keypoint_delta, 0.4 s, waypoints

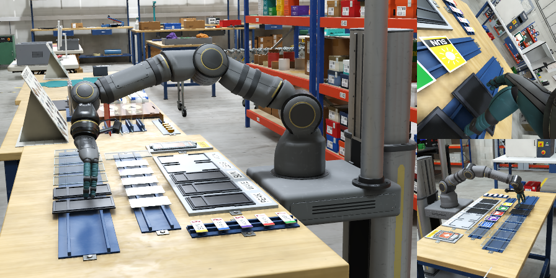R -275 385 1360, -10 99 -4, 23 -1 -97, 81, tips 13 -11 103, 18 89 104, 3 90 105. Base. Camera 423, 0 20 98, 100 2 0

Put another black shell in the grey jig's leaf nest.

R488513473501501495499499504t500499500i500500500m500500500 B500500500
